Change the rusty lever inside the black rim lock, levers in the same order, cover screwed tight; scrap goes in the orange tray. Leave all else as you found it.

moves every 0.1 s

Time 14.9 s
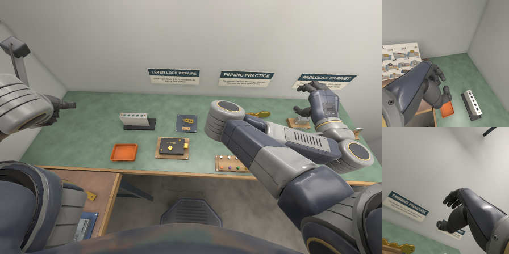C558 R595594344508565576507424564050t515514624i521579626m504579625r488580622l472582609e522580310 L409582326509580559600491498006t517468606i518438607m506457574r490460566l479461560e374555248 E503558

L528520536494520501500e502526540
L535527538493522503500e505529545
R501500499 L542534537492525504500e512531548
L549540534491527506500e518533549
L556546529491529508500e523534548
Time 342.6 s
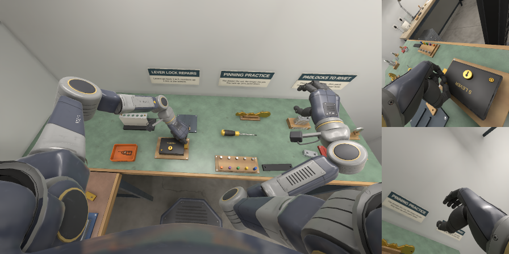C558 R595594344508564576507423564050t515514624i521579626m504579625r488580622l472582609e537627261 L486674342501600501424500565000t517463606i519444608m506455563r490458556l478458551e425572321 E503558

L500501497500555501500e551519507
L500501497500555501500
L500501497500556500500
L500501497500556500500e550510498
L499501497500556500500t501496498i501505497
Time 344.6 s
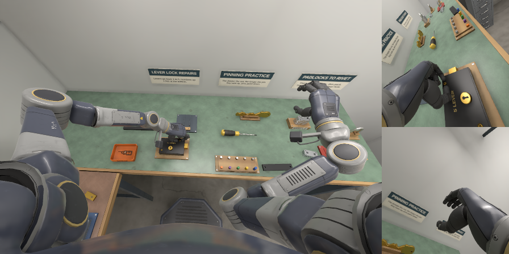C558 R595594344508564576507423564050t515514624i521579626m504579625r488580622l472582609e537627261 L485675342500600500403500475006t517468606i518437608m507457574r490460565l479462558e408572312 E503558

L501499500500476500500
L502499500501480500500l500499501
L501499500501481499500e523482514
Re498499504 L500499500501482499500e511493506
L499500499500477500500e507501503
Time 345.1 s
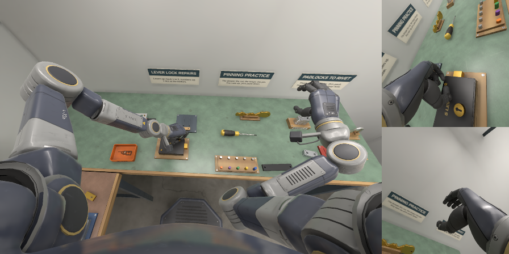C558 R595595344508564576507423564050t515514624i521579626m504579625r488580622l472582609e536626261 L485674342501600500420501440006t517468606i518437608m507457574r490460566l479461559e417561319 E503558

L499500499500465500500e504509501
L499500499500455500500e494529493
L499500498500449500500e483557479
L499500497499445501500e491569474
L498500497499444501500
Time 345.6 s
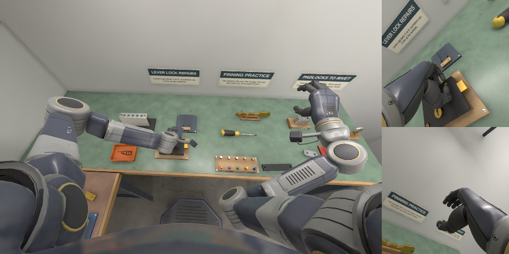C558 R595595344508564576507423564050t515514624i521579626m504579625r488580622l472582609e537627261 L484675342500600500497500400006t517468606i518437608m507457574r490460566l479461559e414581313 E503558

L499500498500443500500e530549489
L501500499501443500500
L502500499501443500500t500496500i500504500e543534493
L501500499501443500500i500505500
L500499499500448501500e540517496
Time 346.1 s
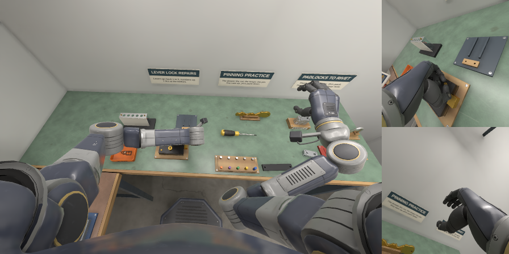C558 R595595344508564576507423564050t515514624i521579626m504579625r488580622l472582609e536627261 L484675341501600500585499448001t517465606i518441608m507457574r490460566l479461559e433602308 E503558

L499500497500468501500t500498501i500505500
L499500498500489500500i500505500
L499500499t500498500i500500499
Lt500500499
L500499500501504500500t501499498i501504498m500500499
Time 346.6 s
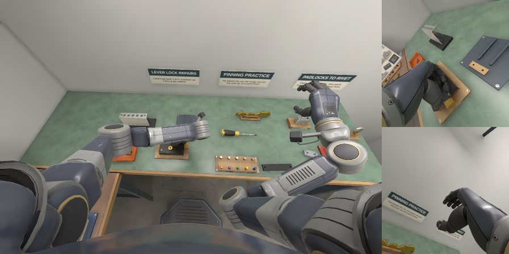C558 R595595344508564576507423564050t515514624i521579626m504579625r488580622l472582609e536627261 L485675341500600500593500464000t517463606i518442607m507457574r490460566l479461559e439604307 E503558

L499499501501523500500t501496497i501508497m500500497r500500497l500500498e484493503
L499499501501545500500t501493496i502510496
L499500500500555500500m500500497r500500497l501500497e460478506
L500500500500556500500t501492496i502509495m500500497r500500497
L500500500500555500500m500500497l501499498e462465507
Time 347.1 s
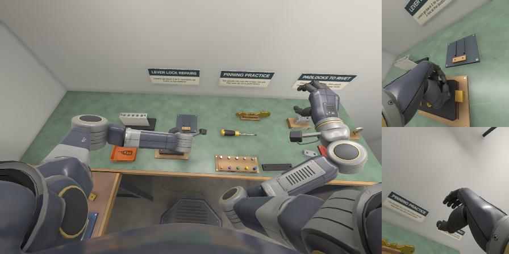C558 R595594344508564576507423564050t515514624i521579626m504579625r488580622l472582609e537627262 L484674342500600500533500406000t517463605i520444608m507457569r490460562l479461556e423595310 E503558

L501500500500555500500i501509495m500500497r500500497l500500498e466458508
L501500500500556500500m500500497l500500498
L501501499500556500500m500500497r500499497l500500498
L501501499500555500500
L502501499500555500500m500499497r500499498l500499498
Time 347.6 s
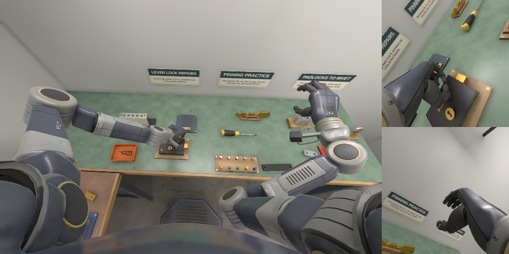C558 R595595344508564576507423564050t515514624i521579626m504579625r488580622l472582609e536627261 L484675343500600500435500424000t517463605i520444608m507456565r490459558l479460553e410573313 E503558

L502501499500556500500
L502501499500556500500
L503500498500556499500i501510494m500499499r500499499l500499499e525492513
L503500498500556499500e519513507
L503500498500556500500e514529501
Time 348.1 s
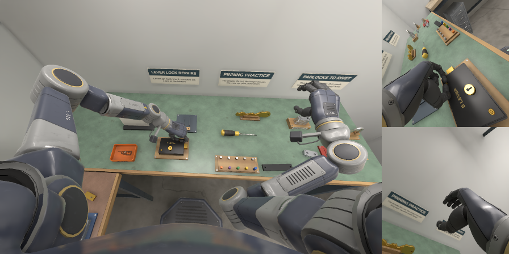C558 R595595344508564576507423564050t515514624i521579626m504579625r488580622l472582609e536627261 L485674342501600501402501520000t517463606i521445608m507455563r490458556l478459551e419563320 E503558

L502501498500556501500t502492496r499498499e522537501
L500501498500555501500
L500501498500555501500e548523507
L500501498500555501500
L500501498500555500500
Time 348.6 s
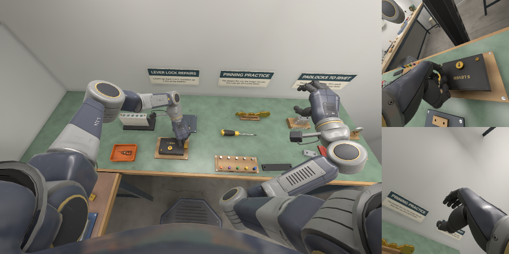C558 R595595344508564576507423564050t515514624i521579626m504579625r488580622l472582609e536627261 L485674342500600500468500595000t517463605i522445608m507455562r490457556l478458551e438576323 E503558

L500501498500556500500e553510499
L500501497500556500500t502494497i499508495
L499501497500556500500t501498499i500503498e535502497
L500501498500548500500t500501500i501499500
L500501499500509500500t500502500i501497500
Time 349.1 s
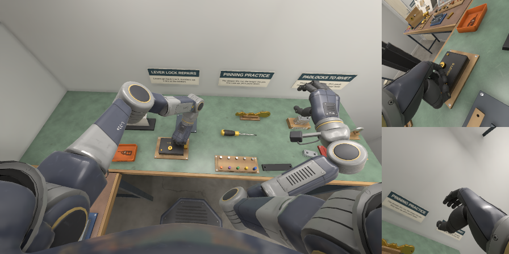C558 R595595344508564576507423564050t515514624i521579626m504579625r488580622l472582609e536627261 L485674341500600500557500582000t517464605i522445608m507455562r490457556l478458551e459577322 E503558

L501501499500467499500t500503500i501496500
L500500500500447499500t500504500i500495500m500500501
L500499501500444500500i498495500m500501505r500501502l500501501
L500499500500444500500t500501501i497497500m500501506r500502506l501502505
L500500499500444499500i497499500m500500506r500501504l500501504
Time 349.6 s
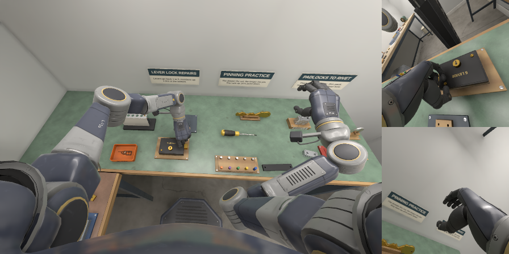C558 R595595344508564576507423564050t515514624i521579626m504579625r488580622l472582609e537627261 L485675342500600500464500593006t517468606i520438608m507456568r490459560l478460554e442580321 E503558

L499499499501444499500m500500506r500501506l500501503
L499499499501444500500m500501505r500501505l501502503
L499499500500444500500i499499500r500502503l501501503
L499499500500445499500r500500502
L499499499500447499500r500500501
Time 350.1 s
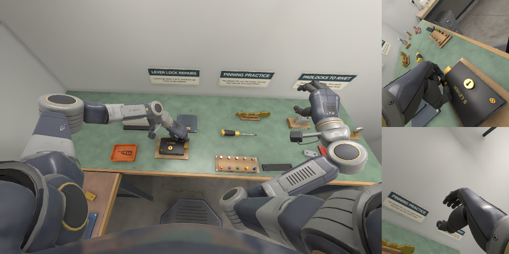C558 R595594344508564576507423564050t515514624i521579626m504579625r488580622l472582609e537627261 L485675342500600500401500515006t517468606i518438607m507457573r490460565l478461558e413578313 E503558

L500499499500449499500l500500501
L500499499501459499500m500500501r500500501l500500501
L501499499501472500500
L501499499500480500500
L501499500500482499500
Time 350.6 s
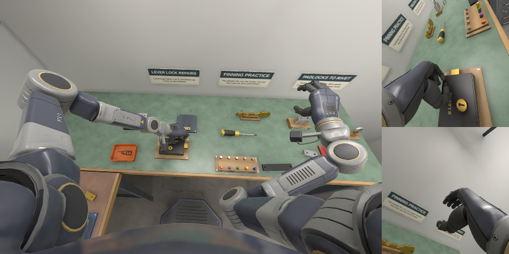C558 R595595344508564576507423564050t515514624i521579626m504579625r488580622l472582609e537627261 L485675342500600500410500455006t517468606i518437607m507457574r490460566l478461559e413564317 E503558

L501499500501481500500e518489510
Re498499503 L500499500501480500500e511496505
L498500499500469500500e508504503
L499500499500458500500e498519497
L499500498500451501500e486546485
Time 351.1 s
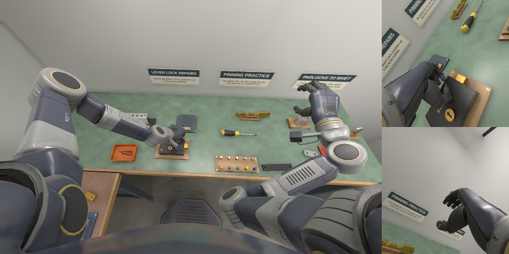C558 R595595344508564576507423564050t515514624i521579626m504579625r488580622l472582609e536626261 L485674343501600501450501413006t517468606i518437607m507457574r490460566l478461559e418564319 E503558

L498501497499447501500e485567474
L498500497499444500500
L499500498500443500500e524553486
L501500499501443500500
L502500499501444500500e541537493
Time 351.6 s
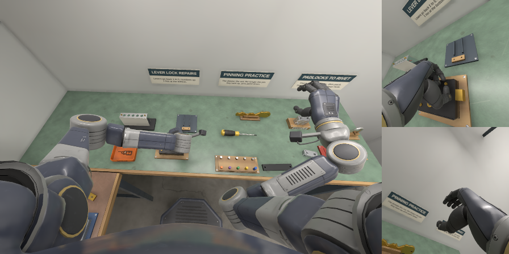C558 R595595344508564576507423564050t515514624i521579626m504579625r488580622l472582609e536627261 L484675342501600500549499413006t517468606i518437607m507457574r490460566l478461559e422595310 E503558

L501500499500444500500t500495500i500505500
L500499499500444501500e544521496
L499500498500458501500i500505500
L500500498501481501500i500505500
Li500500501
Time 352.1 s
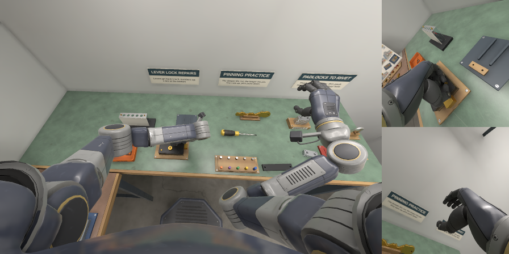C558 R595594344508564576507423564050t515514624i521579626m504579625r488580622l472582609e536626261 L484675341500600500594501465000t517463606i518443608m507457574r490460566l478461559e439604307 E503558

Lt501502499i501502499m500500499
Lt501498497i501505496m500500497r500500497l501499498
L499499500500515499500t501495496i501507495l501499497
L499499501500538499500m500500497r500500497e472489503
L500499501500552500500i501507497m500500497r500500497l501499498e463480506
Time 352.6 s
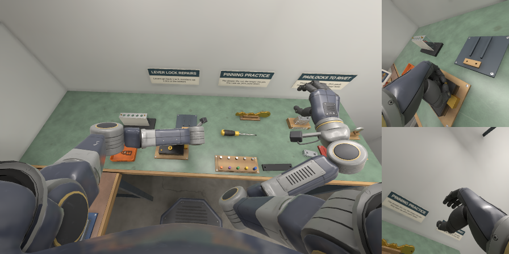C558 R595595344508564576507423564050t515514624i521579626m504579625r488580622l472582609e536627261 L484675342500600500575500434000t518463605i519444607m507457571r490460563l479460556e433603308 E503558

L500499501501556500500i502507496m500500497r500500497l501499498e460473507
L500500501501556500500t501493497i502509496m500500497r500500497l500500498e460467507
L500500500500555500500m500500497r500500497l500500498e464461508
L501500500500555501500t501492497m500500497l500500498
L501500499500556501500m500500497r500499497l500499498
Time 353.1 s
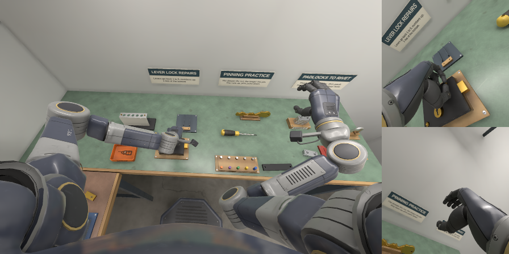C558 R595594344508564576507423564050t515514624i521579626m504579625r488580622l472582609e536627262 L484674343499600501479501402000t518463605i520444607m507456566r490460559l479460553e413584311 E503558

L502501499499556500500
L502501499499555499500m500499498l500499499
L502501499500555499500
L502501499500556500500r500499499l500499499
L502500499500556500500e528484516
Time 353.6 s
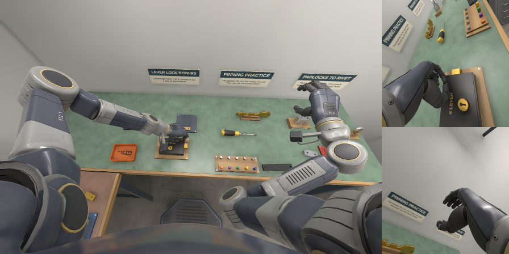C558 R595594344508564576507423564050t515514624i521579626m504579625r488580622l472582609e536627261 L485674343500600500405500470000t518463605i520444608m507455563r490458557l478458551e415563318 E503558

L503500498500556499500e521505509
L503500498500556500500m500499499r499499499e515523503
L503500498500556500500e517535500
L501501498500555501500e530533503
L501501497500555501500
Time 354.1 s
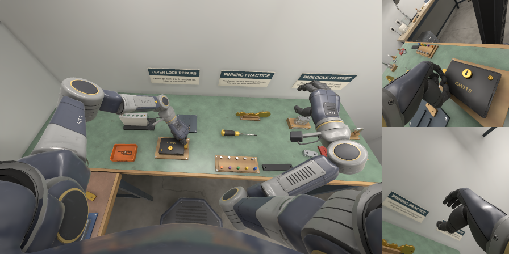C558 R595594344508564576507423564050t515514624i521579626m504579625r488580622l472582609e537627261 L486674342500600500427500568000t517463606i520444608m507455562r489457556l478458551e426573321 E503558

L500501497500555500500e552518506
L500501497500556500500
L500501497500556500500
L500501497500556500500t502493496e548508497
L499501497500555500500t501496498i500504498
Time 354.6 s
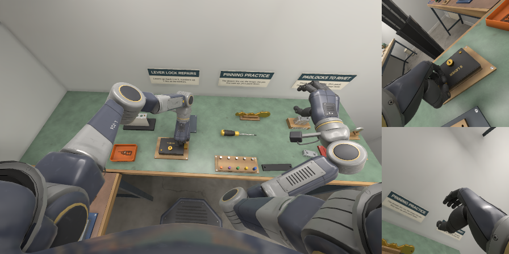C558 R595595344508564576507423564050t515514624i521579626m504579625r488580622l472582609e536627261 L485675342500600500523500597000t517463606i520445608m507455562r489457556l478458551e452578323 E503558

L499501497500555500500t499500500i500499500e527500497
L500501498500527500500t500501500i500498500
L501501499500482500500t500503500i500496500
L500501500501453500500t500504500i500496500
L499500500501444499500i500495500m500500501r500500501l500500501
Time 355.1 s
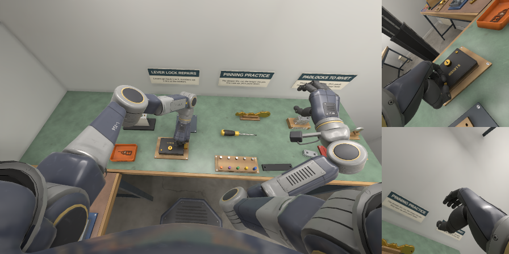C558 R595595344508564576507423564050t515514624i521579626m504579625r488580622l472582609e536627261 L485675342499600501514499599004t517467605i520441607m507455562r489457556l478458551e454580322 E503558

L500500500500443499500i499497500m500501504r500501502l501502502
L500499500500444499500i499497501
L500499499500444499500r500500502l500500501
L500499500500444499500r500500501l500500501
L499500500500445500500
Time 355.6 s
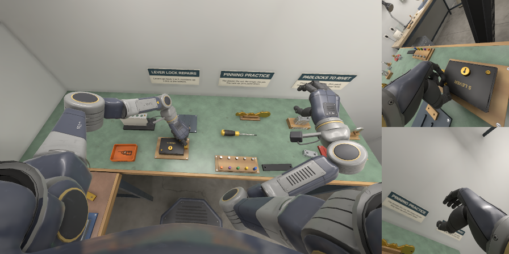C558 R595594344508564576507423564050t515514624i521579626m504579625r488580622l472582609e537627261 L485675342500600500420500560006t517468605i519438608m507455566r490458559l478459553e425581318 E503558

L499500500500445500500
L499500500501445500500
L499500499501447500500
L500499499500455499500
L501499500500468499500
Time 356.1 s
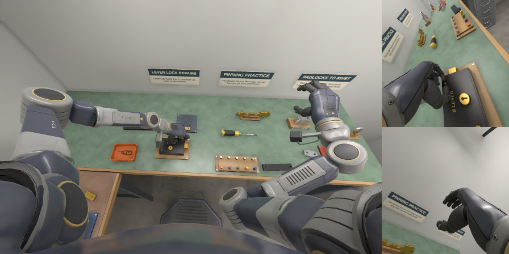C558 R595594344508564576507423564050t515514624i521579626m504579625r488580622l472582609e537627261 L485675342500600499404500473006t517468605i519437608m507455566r490459559l478459553e408572313 E503558

L501500501501477500500r500500501
L501500500501481500500m500500502r500500502l500500501
L501499500500481499500e520485512
Re498499504 L500499500500481500500e511495505
L499499499501475500500t500500501i499501500m500501502r500500502l501501502e507501503
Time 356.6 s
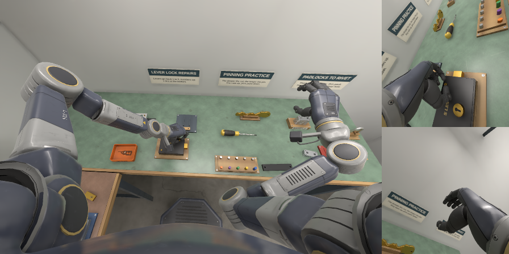C558 R595594344508564576507423564050t515514624i521579626m504579625r488580622l472582609e536627261 L485675343500600500421500439006t517468605i519437608m507456568r490459561l478459554e417561319 E503558

L499499499501463500500m500501503r500501503l501501503e503512500
L499500499500453500500m500501504r500501503l501501503e492534491
L499501497499448500500m500500504r500501503l501501502e483561477
L499500497499445500500r500500502l500500502e495569474
L499500498500444500500r500500502
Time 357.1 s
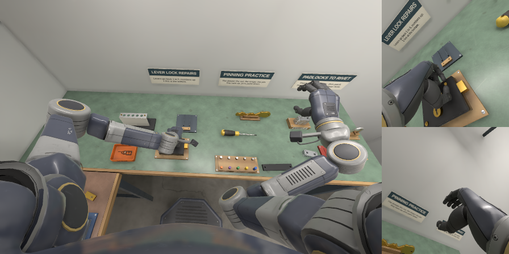C558 R595594344508564576507423564050t515514624i521579626m504579625r488580622l472582609e537627262 L484675342501600500501500400005t517468606i518438608m507457574r490460565l478461559e414583312 E503558

L500500499500443500500l500500501e533547490
L500500499500443500500
L501500499501443501500t501495500i501505500e544532494
L501500499501443501500
L501500498500451500500t500496500i500505500e538515496
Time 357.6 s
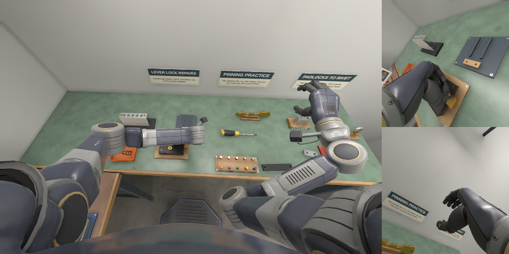C558 R595595344508564576507423564050t515514624i521579626m504579625r488580622l472582609e536627261 L484675341500600500587500451000t518463606i519442608m507456574r490460566l478461559e434603308 E503558

L499500497500472500500i500505500
Lt500501500i500500499
Lt501501498i501503498
Lt501499497i501504497m500500498r500500498l501500498
L500500500500508500500t500499498m500500497r500500497
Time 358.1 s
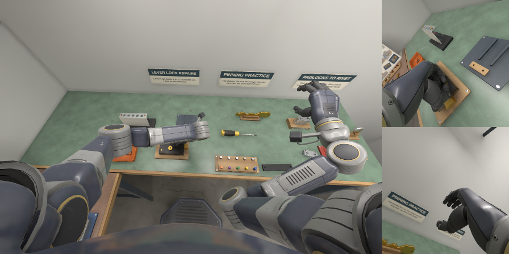C558 R595595344508564576507423564050t515514624i521579626m504579625r488580622l472582609e536627261 L484675341500600500593500464000t518464605i519444607m507456573r490460565l479461558e440604307 E503558

L500500501500528500500t500498499i501505498m500500497r500500497l501500497
L500499501501548500500m500500497r500500497e465485505
L500499500501556500500t500497500m500500497l500499498
L500500500500556500500t500496499i500506497r500499498e459469508
L500500500500556500500i501507497m500500498r500499498l500499498
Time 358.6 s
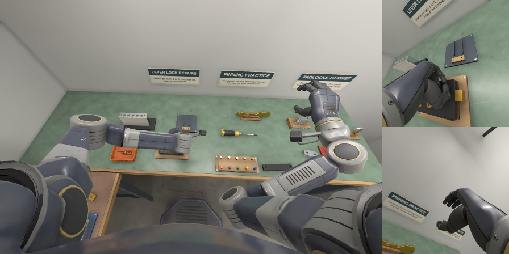C558 R595594344508564576507423564050t515514624i521579626m504579625r488580622l472582609e537626262 L485675342500600500530500404000t517464605i519444608m507456568r490459561l479460555e423595310 E503558

L500500500500556500500t501495498i501507496m500499498r500499498e467457508
L501500499500556500500t501494498i502508496m500499498r500499498l500499498
L501501499500555500500t501493497m500500498r500499498e479461504
L501501499500555500500i502509495m500500498r500499498
L501501499500556500500
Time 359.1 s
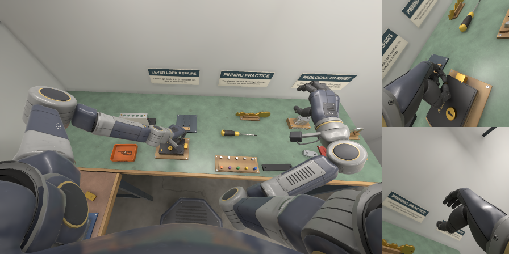C558 R595595344508564576507423564050t515514624i521579626m504579625r488580622l472582609e537627261 L485675343500600500432500427000t517463605i521444608m507456565r490458558l478459553e410572313 E503558

L502500499500556500500t501492497i500510494m500499498r500499498l500499499
L502500499500556500500
L502500499500556499500e524497512
L503500499500556499500e515517504
L502500499500556500500e514532500
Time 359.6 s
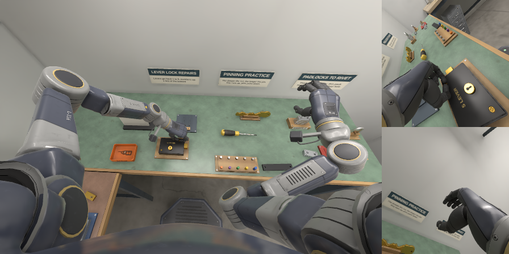C558 R595594344508564576507423564050t515514624i521579626m504579625r488580622l472582609e536627261 L485674342501600501403501524000t517464606i519445608m507455563r490457556l478458552e420564320 E503558

L501501498500555501500e523536501
L501501498500555501500
L501501498500555501500e551521507
L500501498500556500500
L500502498500556500500
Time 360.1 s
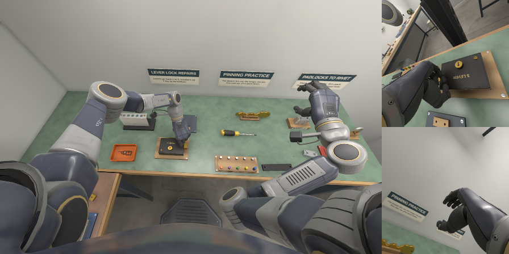C558 R595595344508564576507423564050t515514624i521579626m504579625r488580622l472582609e536627261 L485675342500600500473500596000t517463606i519445608m507455563r490457556l478458552e440577323 E503558

L500501498500556500500e551509498
L500501498500555500500t501495497i501507496l500500499
L499501498500555500500t500499499i500502499l500500499e531501496
L500501498501542500500t500501500i500499500l500500501
L501501499501500500500t500502500i500497500l500500501
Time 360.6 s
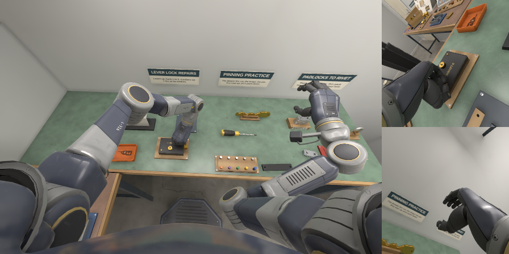C558 R595595344508564576507423564050t515514624i521579626m504579625r488580622l472582609e536627261 L485675341500600500555500583000t517464606i519444608m507455563r490457556l478458552e458578322 E503558

L501501499500462499500t500504500i499496500
L500501500500446499500t500504501i499495500
L499500500500444500500t500502500
L500500499500444499500i499496501
L500500500500444499500
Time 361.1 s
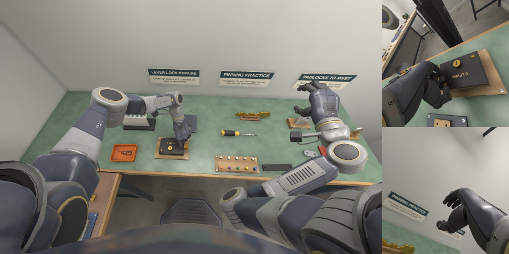C558 R595595344508564576507423564050t515514624i521579626m504579625r488580622l472582609e537627261 L485675342500600500460500592006t517468606i518439607m507455563r490457556l478458552e440581321 E503558

L500500500500444499500i499497502
L500500500500444500500
L499500500501444500500
L499500500501445500500
L499500499501447499500
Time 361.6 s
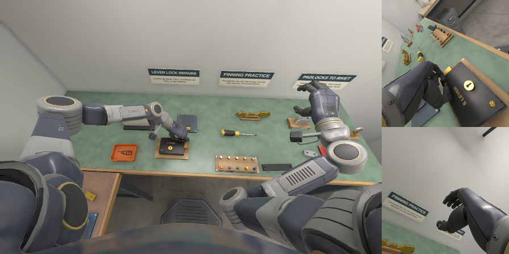C558 R595594344508564576507423564050t515514624i521579626m504579625r488580622l472582609e537627261 L485675342500600500401500511006t517468606i518438608m507455563r490457556l478458552e412579312 E503558

L499500499500451499500
L500500500500462500500
L501500500500474500500
L501500500501480500500
L501500500501481500500e523480515
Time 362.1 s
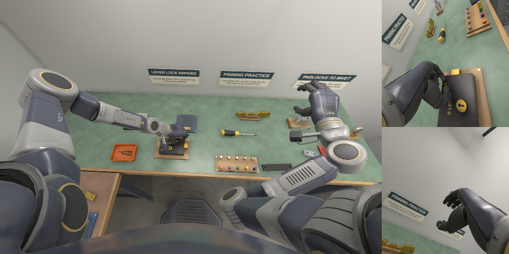C558 R595595344508564576507423564050t515514624i521579626m504579625r488580622l472582609e537627261 L485675342500600500411500454006t517468606i518438608m507455563r490457556l478458552e414564317 E503558

Re499499504 L500500500501481500500
L499500499500478500500i500500501e511499505
L499500500500468500500e504508501
L499500499500457500500e495526494
L499501498500450500500i500500501e485551482
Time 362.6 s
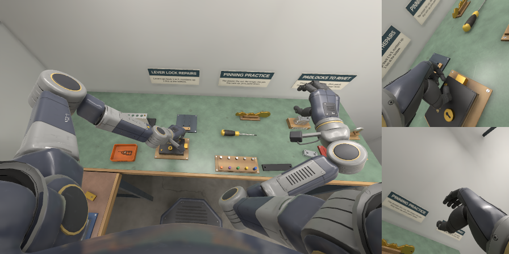C558 R595595344508564576507423564050t515514624i521579626m504579625r488580622l472582609e536627261 L485675342501600501453501412006t517468606i518438609m507455563r490457556l478458552e417566319 E503558

L499501498500446500500e488568474
L498501498499444501500
L498501498499443501500i499499500
L500501499500443500500e537542491
L501501499501443500500t500498501i500503500m499502509r500502508l501503507
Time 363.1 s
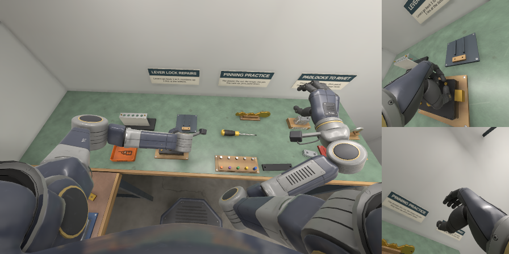C558 R595595344508564576507423564050t515514624i521579626m504579625r488580622l472582609e536627261 L484675342501600500553499415006t517468606i518439608m507455564r490457557l478458552e423596309 E503558

L501500499501443501500t500496501i500505500m499502511r500503510l501503508e545527494
L500500498500445501500i501505500l501502506
L500500498500463500500t500497500i501505500
L499501498500486500500t500498500i500500499
L500501498t500498500
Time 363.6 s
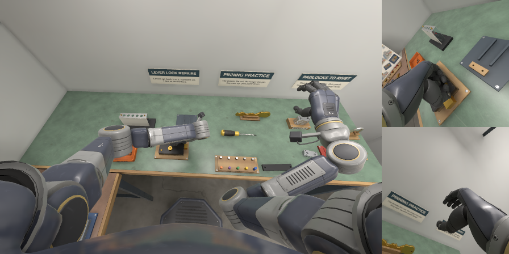C558 R595595344508564576507423564050t515514624i521579626m504579625r488580622l472582609e536627261 L484675341500600500594500466000t517463607i519443608m506457574r490460566l479461560e439605306 E503558

Lt500500498i500503498r500500499
L500500499501502500500t501499498i501506499m500500498r500499498l500500498
L499500501501519500500m500500497r500500497e486494504
L500500501500542500500m500500497r500500497l501500498
L500500501500554500500m500500497r500499498l501499498e460479506
